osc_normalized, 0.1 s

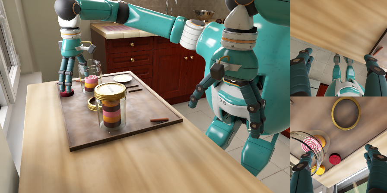R 538 -408 83, 0 -1 -100, 85 53 0, 126, tips 0 -75 146, 12 74 147, -12 74 146. L 462 91 130, 0 0 -100, 0 -100 0, 126, tips 0 75 145, 12 -74 147, -12 -74 147. Base. Camera 857 243 363, -64 -63 -45, -71 71 2

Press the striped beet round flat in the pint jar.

[0.003, 0.002, -0.006, 0.000, 0.000, 0.000, -1.00, 0.000, 0.000, 0.000, 0.000, 0.000, 0.000, 0.000, 0.000, 0.000, 0.000, 0.000, 0.000, 0.000, 0.000, 0.000, -1.00, 0.000, 0.000, 0.000, 0.000, 0.000, 0.000, 0.000, 0.000, 0.000, 0.000, 0.000, 0.000]
